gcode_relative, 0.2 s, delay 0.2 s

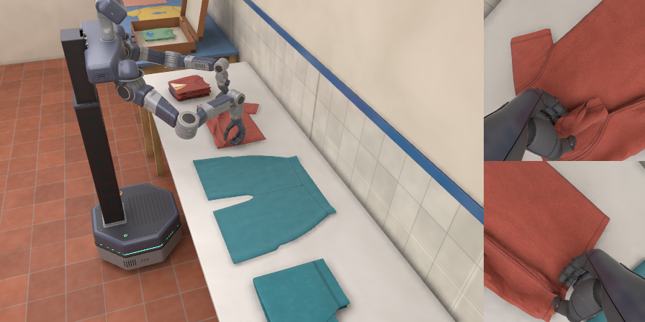R 507 -260 34, -58 1 -81, 81 0 -58, 25, tips 15 27 124, 21 66 126, 4 67 125, -12 67 122, -28 69 110. L 541 43 36, -58 0 -81, -81 1 58, 25, tips 15 -27 125, 21 -67 125, 4 -67 125, -12 -67 122, -28 -69 110. Base. Camera -13 -1881 1226, 27 74 -62, 94 -33 1

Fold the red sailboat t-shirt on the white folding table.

T1 G91 G1 X14.6 Y-0.2 Z1.4 A0.0 B-3.2 C0.0 S30.8
T1 M100 (thumb) 0.0 -0.9 0.0
T1 M100 (index) 0.1 1.0 0.3
T1 M100 (middle) 0.0 1.6 -0.3
T1 M100 (ring) 0.0 1.1 0.0
T1 M100 (little) 0.0 1.0 0.0
T2 G91 G1 X13.2 Y-0.4 Z2.0 A0.0 B-3.3 C0.0 S30.5
T2 M100 (thumb) 0.0 1.3 0.3
T2 M100 (index) 0.0 -1.0 0.0
T2 M100 (middle) 0.0 -1.0 -0.1
T2 M100 (ring) 0.0 -0.9 0.0
T2 M100 (little) 0.0 -1.1 0.0
